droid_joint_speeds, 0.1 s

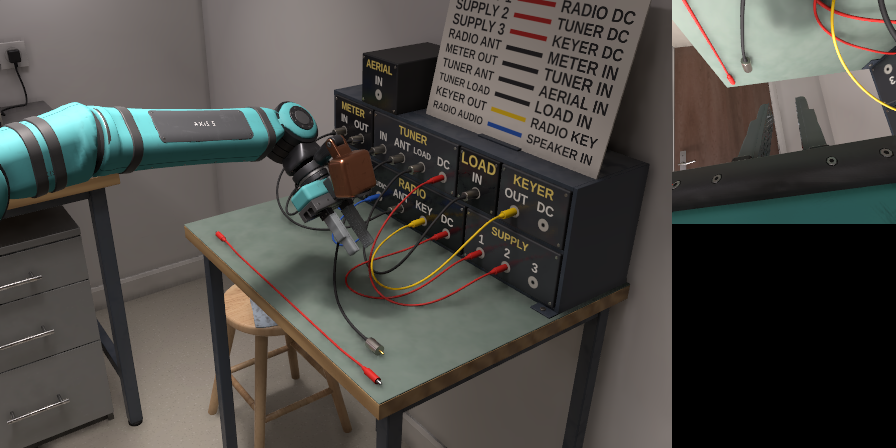R joints -3 10 93 -48 82 100, 761 -126 136, 3 -73 -68, 100 4 1, 27. Camera 15 -841 688, 62 64 -45, 72 -70 -1

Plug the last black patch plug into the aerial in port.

[0.09, -0.03, 0.09, 0.07, 0.19, 0.30, 0.76]
